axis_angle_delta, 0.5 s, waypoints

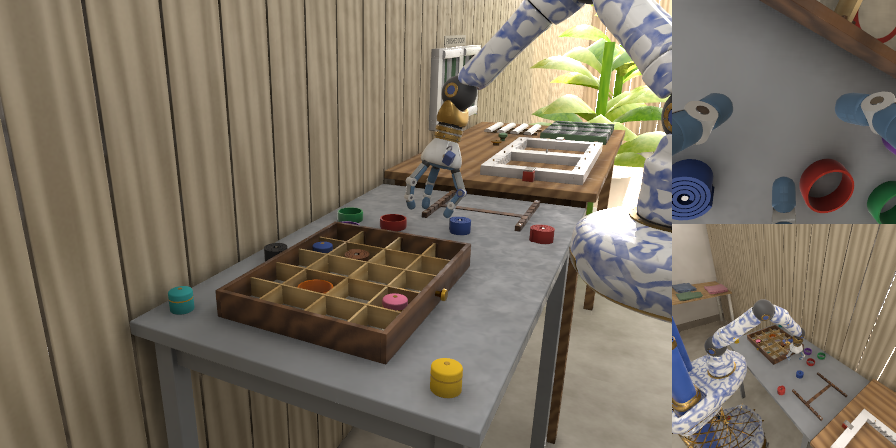R 487 -241 89, 21 18 -96, 93 -35 14, 75, tips 0 -45 147, 39 22 146, -39 23 147. Base. Camera 402 977 458, 22 -92 -32, -97 -23 -2

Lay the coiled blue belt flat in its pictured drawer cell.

position: -5.2 -7.5 -1.7; rotation: -0.61 0.68 -0.42 1.1; gripper: 7.5; thumb: 0.0 0.0 0.0; index: 0.0 0.0 0.0; middle: 0.0 0.0 0.0
base: 0.0 0.0 0.0
